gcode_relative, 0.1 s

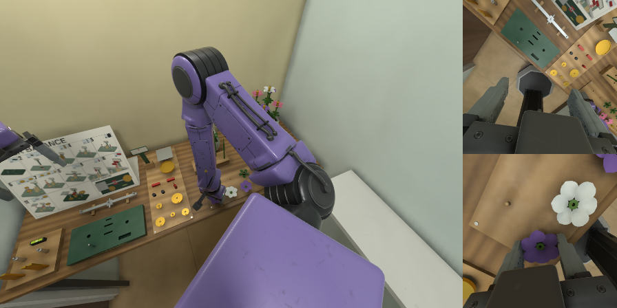R 325 -268 23, 2 -8 -100, -97 -22 0, 53. L 565 38 405, 0 0 -100, 0 -100 0, 94. Base. Head -55 52. Camera 93 -61 731, 35 -50 -79, -82 -58 0

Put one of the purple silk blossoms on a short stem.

T1 G91 G1 X0.3 Y-0.4 Z8.9 A0.0 B0.0 C0.0 S46.6
